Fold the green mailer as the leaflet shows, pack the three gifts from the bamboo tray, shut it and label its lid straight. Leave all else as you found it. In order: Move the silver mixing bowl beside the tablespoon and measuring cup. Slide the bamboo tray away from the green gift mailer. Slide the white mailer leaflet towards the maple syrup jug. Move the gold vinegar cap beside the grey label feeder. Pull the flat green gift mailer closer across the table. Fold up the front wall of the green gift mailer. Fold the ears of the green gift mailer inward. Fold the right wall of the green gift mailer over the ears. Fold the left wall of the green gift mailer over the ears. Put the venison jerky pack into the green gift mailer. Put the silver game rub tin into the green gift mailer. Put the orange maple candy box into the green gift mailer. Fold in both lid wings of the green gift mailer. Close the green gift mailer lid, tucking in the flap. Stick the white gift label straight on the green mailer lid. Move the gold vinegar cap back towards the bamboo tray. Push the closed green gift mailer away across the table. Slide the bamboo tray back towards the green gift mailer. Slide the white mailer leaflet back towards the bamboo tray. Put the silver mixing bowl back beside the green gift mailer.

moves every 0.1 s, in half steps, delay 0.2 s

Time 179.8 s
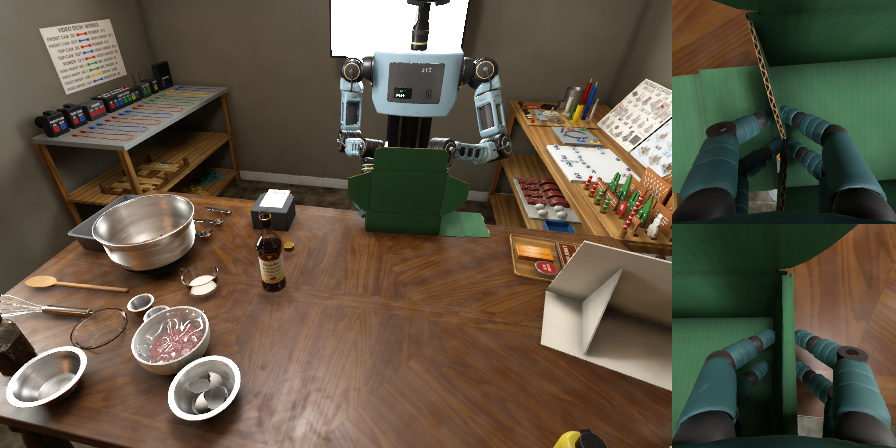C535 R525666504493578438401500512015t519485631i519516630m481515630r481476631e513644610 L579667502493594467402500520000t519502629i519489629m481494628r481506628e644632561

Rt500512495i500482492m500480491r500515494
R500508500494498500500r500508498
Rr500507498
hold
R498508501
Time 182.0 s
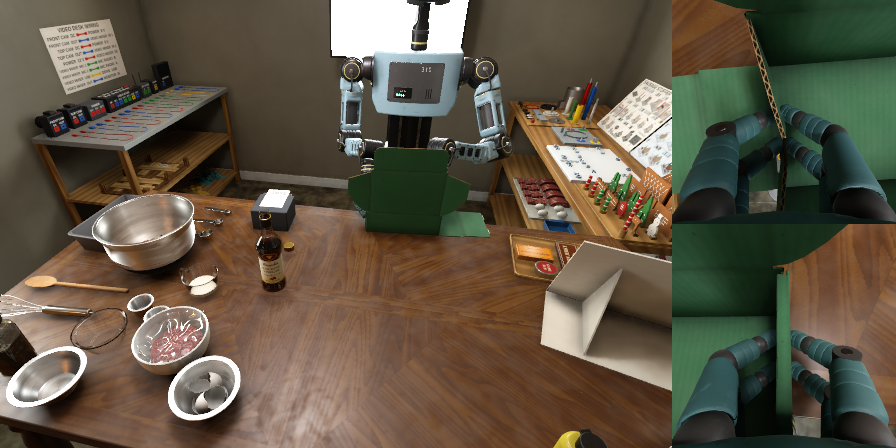C535 R524666504493578438401499511004t519490629i519510629m481510629r481489627e513644610 L579667502493594467402500520000t520502629i519489629m481494628r481507628e644632561

R497514500t499517492i500477487m500476486r500517492 L499498498t500501500i500501500m500499500r500499500
R497512500i500476486m500475485r500517491 L499496498t500502500i500498500m500498500r500502500
Lt500504500i500496500m500496500r500504500
L504496499t499514500i500489500m500489500r500512500
L509494498t499525501i500475500m500475501r500525501
R500512500 L514476498t499523501i500479501m500479502r500519502
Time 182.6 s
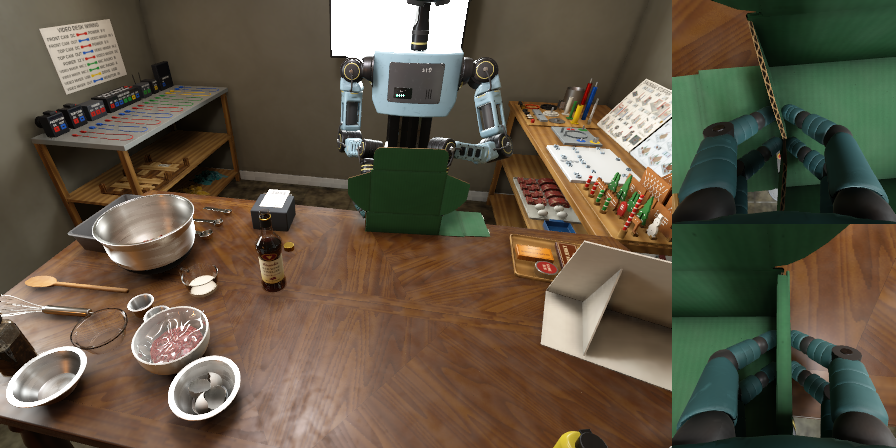C535 R524666504492578438401499511003t519490629i519510629m481509629r481489627e513644610 L579667502493594467402500520003t520506629i519486630m481490629r481510629e644632561

L517454499t499514501i500489501m500487502
L517424499i500500501m500496501e509484479
L513400500i500503500e503478469
L510384494494492500500i500502500e495474463
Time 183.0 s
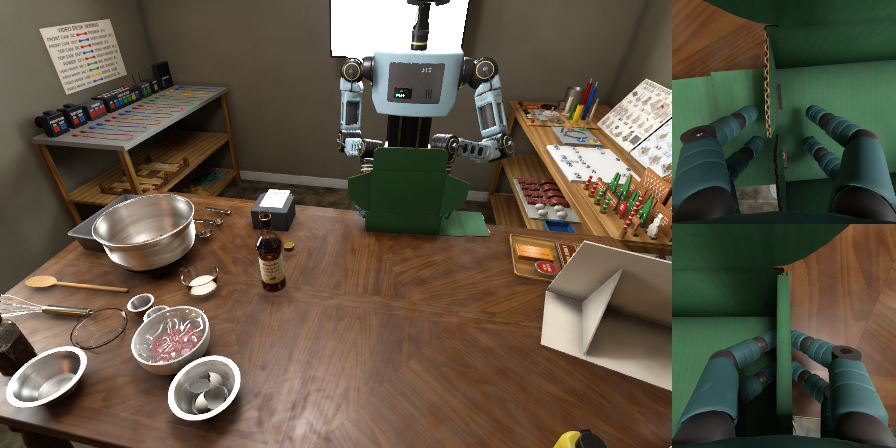C535 R524666504493578438401500511003t519490629i519510629m481509629r481489627e513644610 L581662501493594467402500520047t519530631i519466631m481469631r481530631e645632561

L509382489490488501500
L507408489490486501500
Lr500501500
hold
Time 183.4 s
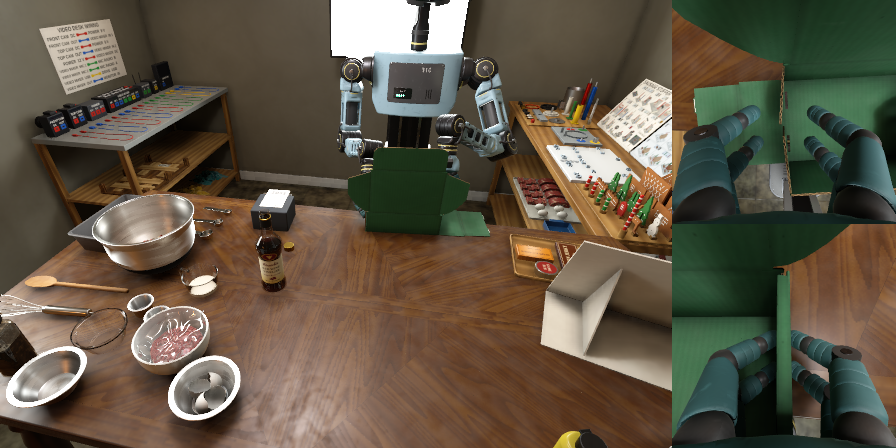C535 R524666504493578438401500511003t519490629i519510629m481509629r481489627e513644610 L583646500494593464401500517046t519530631i519469631m481469631r481530631e645628556

hold
L500498500500500500500
hold
L507502502497506503500
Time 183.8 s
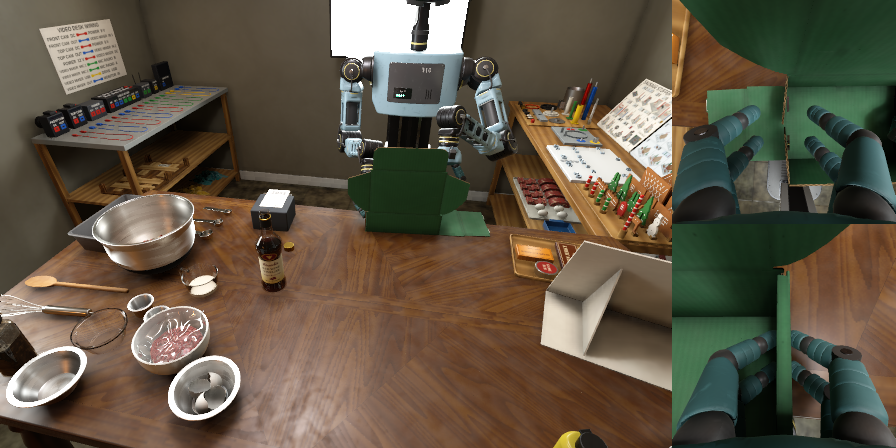C535 R524666504493578438401500511003t519490629i519510629m481509629r481489627e513644610 L584641500495592462401500514046t519530631i519469631m481469631r481531631e644627554

R500518500 L552514509481530511500
R500522500 L599526518463558521500
R500524500 L634532526449578527500
L644530531445584528500
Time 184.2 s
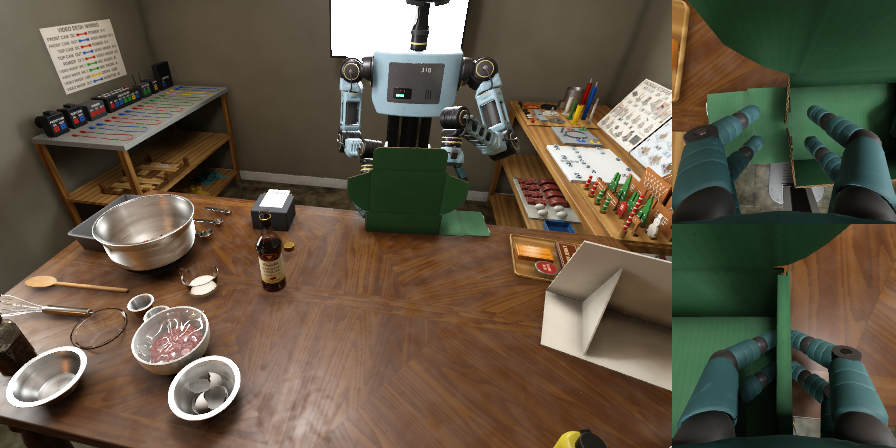C535 R524666504493578438401500511003t519490629i519509629m481509629r481489627e513644610 L587642500489591459402498521046t519531631i519469631m481469631r481531631e647628556

L633530537445574525500e720342668
L608536545451554523500e661338647
L591544552457536520500e596378636
L581562562463514521500e537444649
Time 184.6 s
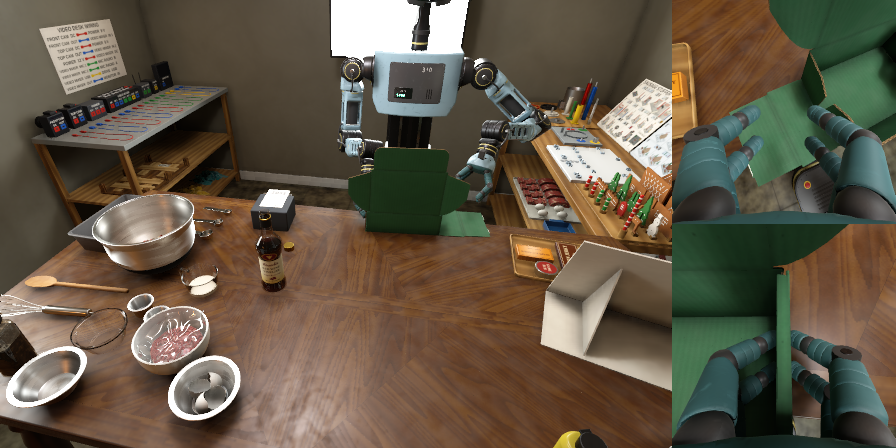C535 R524666504493578438401499511003t519490629i519510629m481509629r481490627e513644610 L609648504458574447419496558046t519531631i519469631m481469631r481531631e683619581

L588586577464488520500
L585612583470464517500
L561634579479446510500
L525642560490438506500
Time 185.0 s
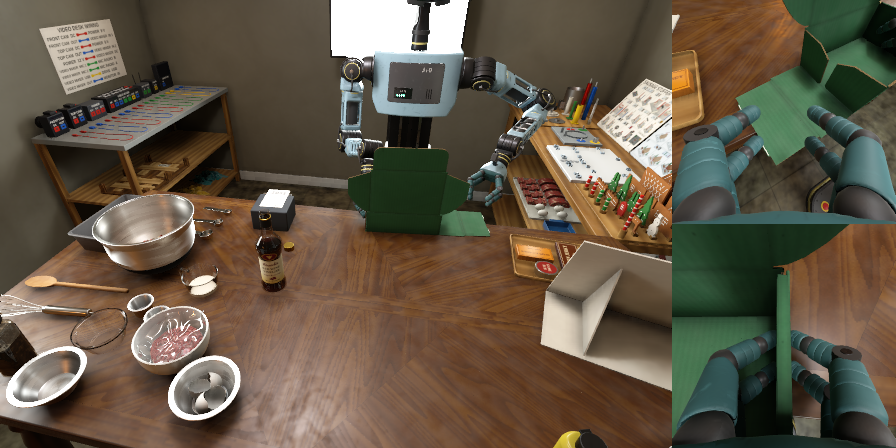C535 R524666504493578438401500511003t519490629i519509629m481509629r481490627e513644610 L620657514446556437424499565046t519531631i519469631m481469631r481531631e694605604

L480638532498434507500
L448616500502436512500
L428582467502442521500
L432534453502456521500
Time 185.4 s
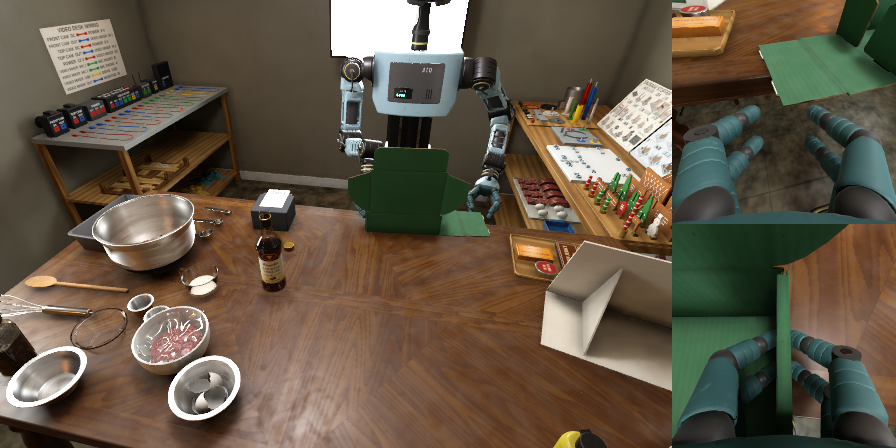C535 R524666504493578438401499511003t519490629i519509629m481509629r481490627e513644609 L627677522466549420408499538046t519531631i519469631m481469631r481531631e672621632

L457482458506476513500
L483442470508498501500
L498418479512522490500
L495408481514540483500
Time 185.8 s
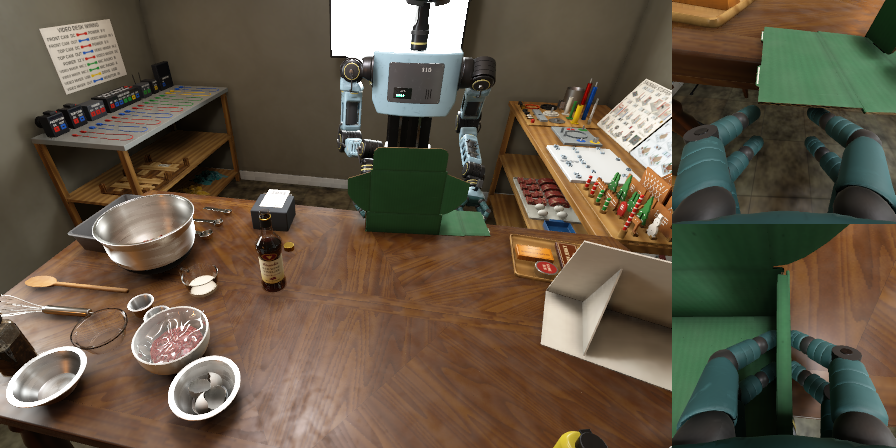C535 R524666504493578438401500511003t519490629i519509629m481509629r481489627e513644609 L619682516480548414402490517046t519531631i519469631m481469631r481531631e641634636

L488404479516554479500
L475404479517562480500t500501500
L464408478517564480500
L449414480516564484500
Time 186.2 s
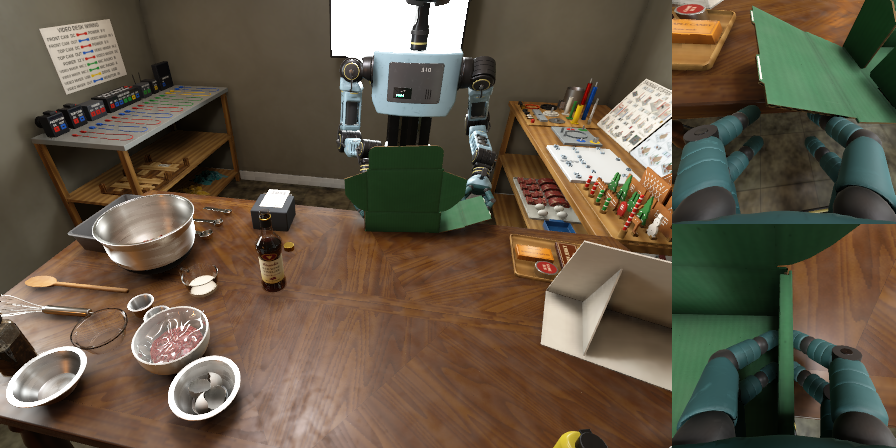C535 R524666504494578438401500511003t519490629i519510629m481508629r481489627e512644610 L618669514469556423407496535046t519531631i519469631m481469631r481531631e650634632

L436422480514560486500
L426432484512556487500
L420440486511552488500
L416448487511546488500
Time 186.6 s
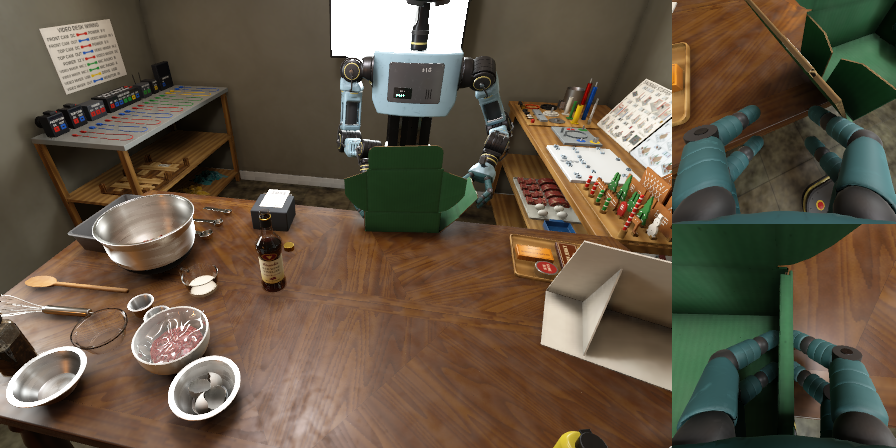C535 R524666504494578438401500511003t519490629i519510629m481509629r481489627e512644610 L610656511452564441422500563046t519531631i519469631m481469631r481531631e667633614

L413454487509536489500
L413458487509520492500
L418456483508494494500
L423456476506470495500t500500501
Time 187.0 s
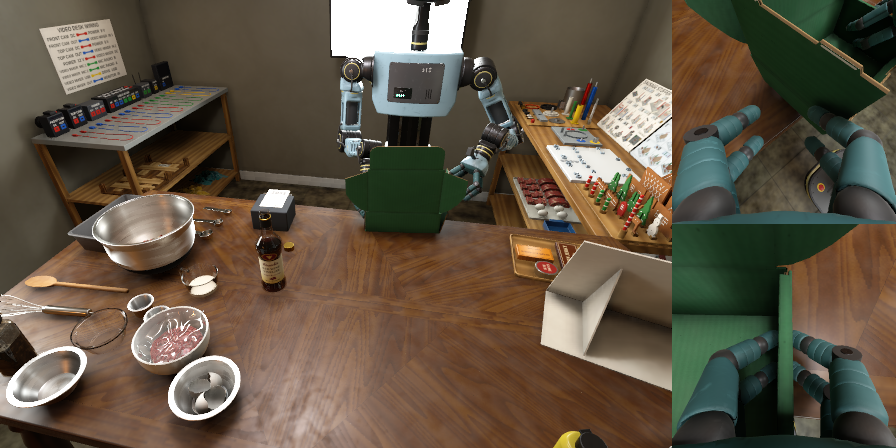C535 R524666504493578438401500511003t519490629i519510629m481509629r481489627e512644610 L597648510444570456439501579046t519531631i519469631m481469631r481531631e670634595

L426454471505452496500
L429462468503442497500
L433480464503434497500t500503500
L439502465504428499500
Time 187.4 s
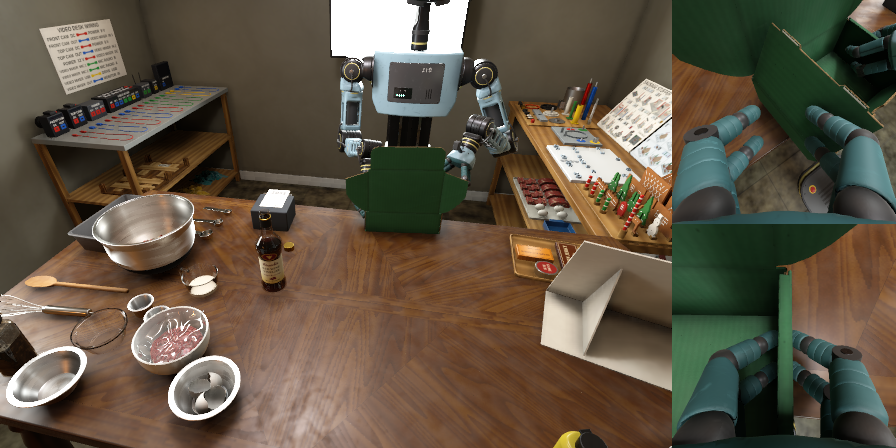C535 R524666504493578438401500511003t519490629i519510629m481509629r481489627e513644610 L586641506453574451428500570044t519529631i519469631m481469631r481530631e660637582

L446522464504426499500r500506502
L456538469504428499500r500507502e404510489
L468554475503434497500r500508502e423506499
L483564480502446499500t500499500r500507501e450506508
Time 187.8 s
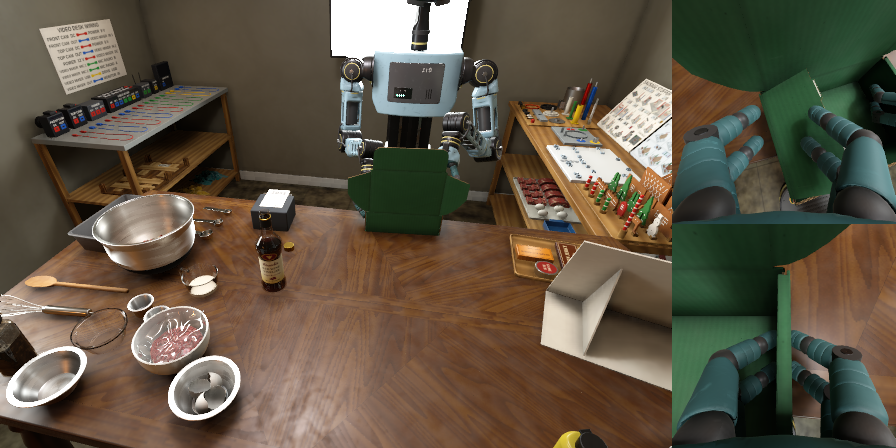C535 R524666504492578438401499512003t519490629i519510629m481509629r481489627e513644610 L578641501473576440408499540047t519532631i519469631m481469631r481527630e643640576

L500570487r500506501
L512572493499482498500
L519570495r500502500
L515568496
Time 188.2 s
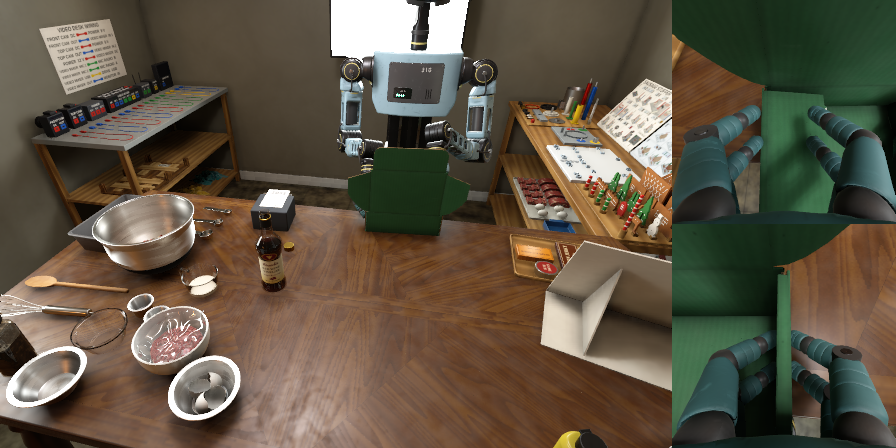C535 R524666504492578438401499512003t519490629i519510629m481509629r481489627e513644610 L576650498490576436401499514046t519531631i519469631m481468631r481534632e634641576

L500564497r500499500
L492556499r500498500
Lr500496500
hold
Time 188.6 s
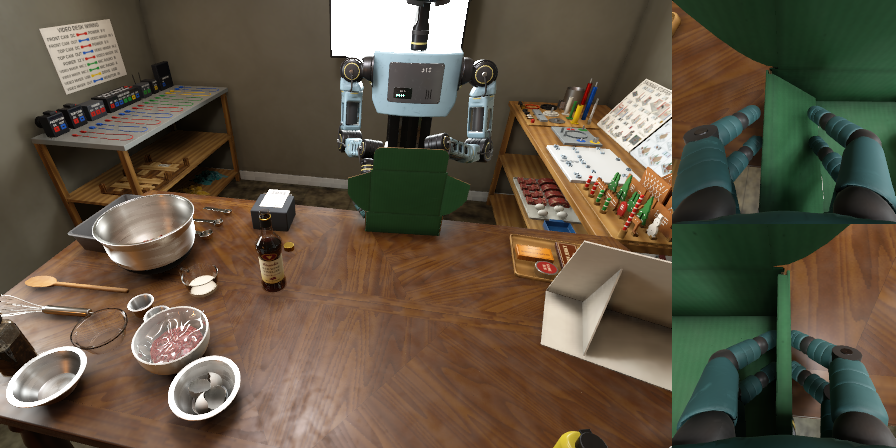C535 R524666504492578438401499512003t519490629i519510629m481509629r481489627e513644610 L578660497492576436401500512046t519531631i519469631m481469631r481536632e636642580

L496508498r500495499
Lr500495499
Lr500495499
hold
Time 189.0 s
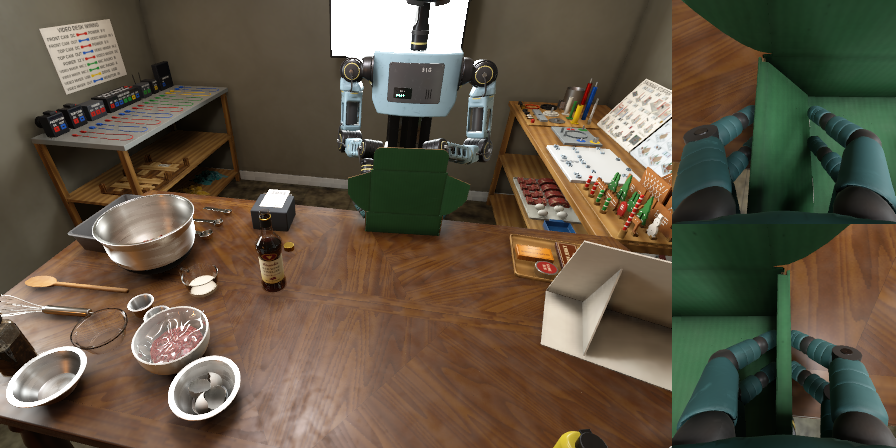C535 R524666504492578438401499512003t519490629i519510629m481509629r481489627e513644610 L577663498492576436401500512046t519531631i519469631m481469631r481534631e636643582

L499502498r500495500
L502502499t500489500i500511500m500511500r500499500
L504502499t500496499i500505499m500506499r500495499
L507502496t500493498i500512497m500513497r500487498
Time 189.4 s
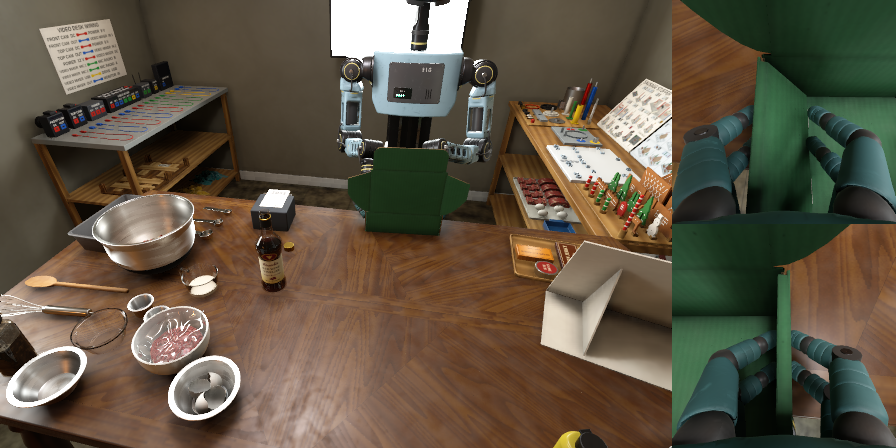C535 R524666504492578438401499511003t519490629i519510629m481509629r481489627e513644610 L577663498492576436401500512045t519531631i519469631m481469631r481532631e636643581

L509502498t500492497i500519494m500519494r500478495
L509502498t500490497i500520494m500521493r500476494
L507500499t500488497i500522493m500523492r500477493
L506500500i500518494
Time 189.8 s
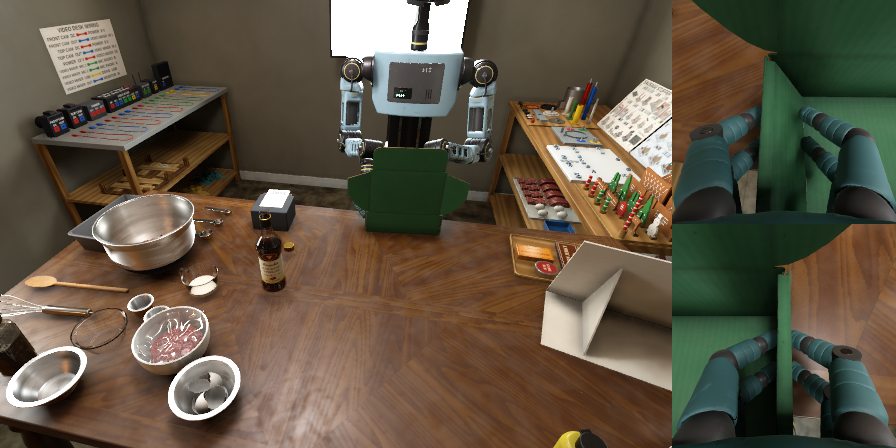C535 R524666504492578438401499511003t519490629i519510629m481509629r481489627e513644610 L579664497492576436401500512025t519520629i519478630m481478630r481523630e637643582

L507502499m500517494
L507506499
L504510499t500497499i500514494m500514494r500483494e510498499
L503514500t500497499i500513495m500513495r500484495e509498498
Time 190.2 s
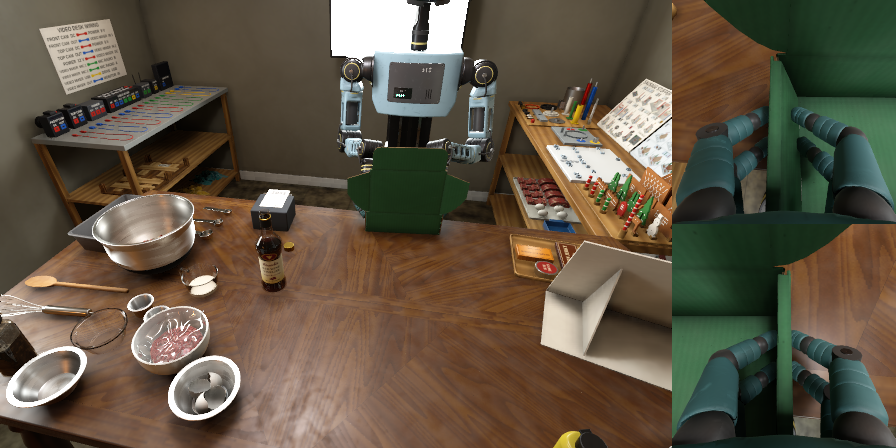C535 R524666504493578438401500511003t519490629i519510629m481509629r481489627e513644610 L580663497492576436401499512014t519513628i519483629m481483629r481520629e638643582

L502518499t500498499i500512496m500512496r500485495
L502520499i500511496m500511496
hold
hold
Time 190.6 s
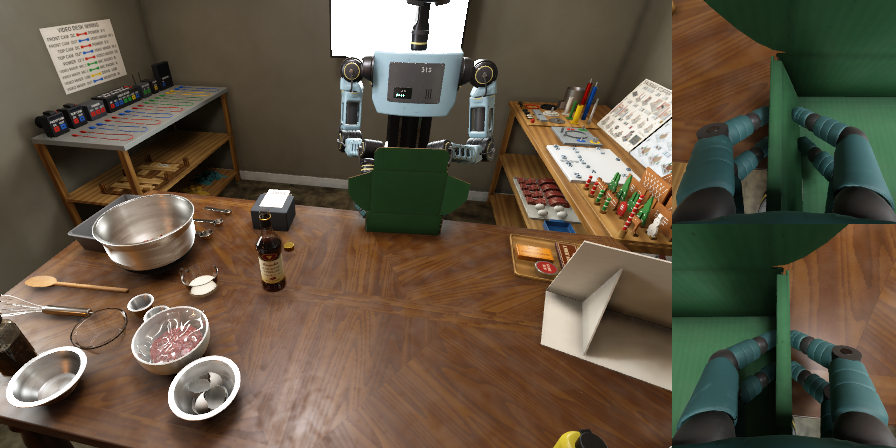C535 R524666504492578438401499511003t519490629i519509629m481509629r481489627e513644610 L580664497491576435401499512014t519514628i519483629m481483629r481521629e639643582

L502518499503500497500t500497499i500514494m500514494r500483494
Lt500496499m500515494r500482494
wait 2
L502508499
L502500499
L500496497
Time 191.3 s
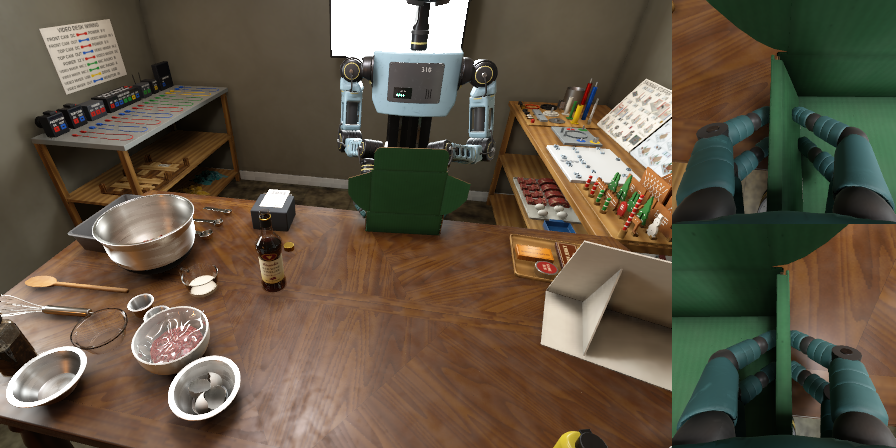C535 R524666504492578438401499511003t519490629i519509629m481509629r481489627e513644609 L581664497491576435401498512014t519514628i519484629m481484629r481521629e639643582

L500492497
L500490497
hold
hold
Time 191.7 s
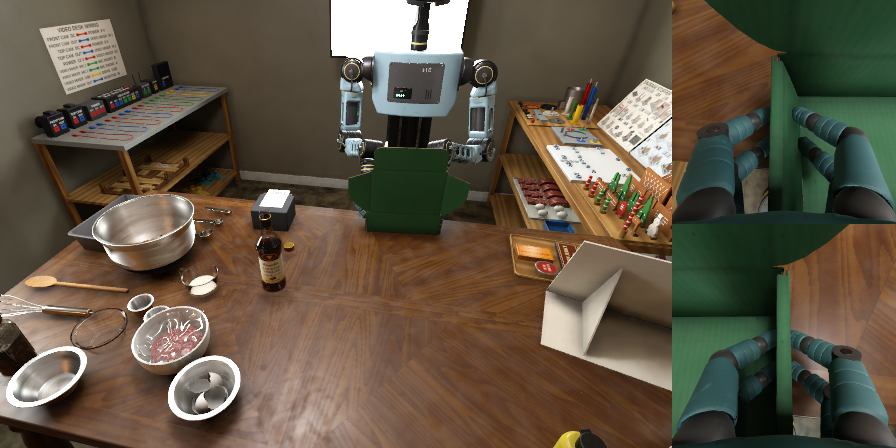C535 R524666504493578438401499511003t519490629i519509629m481509629r481489627e513644610 L581664497491577436401499512014t519514628i519484629m481484629r481521629e639643582

hold
Li500513495m500514494
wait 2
Lt500488495i500523489m500524488r500471487
L502504499t500483492i500530483m500530482r500464481
Lt500483491i500530482m500531481
